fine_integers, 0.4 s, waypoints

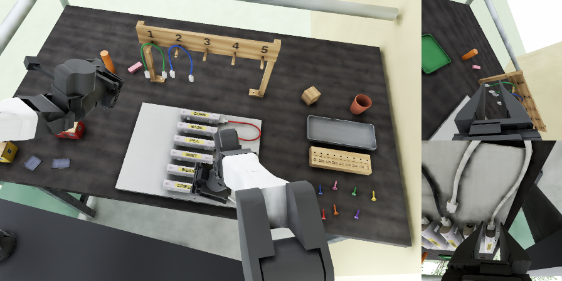R 325 -159 19, -3 41 -91, -100 -8 0, 35. L 519 214 213, 88 7 -46, 45 -36 81, 30. Camera 99 -177 781, 45 8 -89, 23 -97 3
32514,-15914,1906,-20727,19044,4492,3495,51852,21444,21291,18785,13403,11931,2974

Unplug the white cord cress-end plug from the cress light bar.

32536,-15870,1772,-20721,19032,4517,427,51865,21448,21291,18777,13394,11934,2974
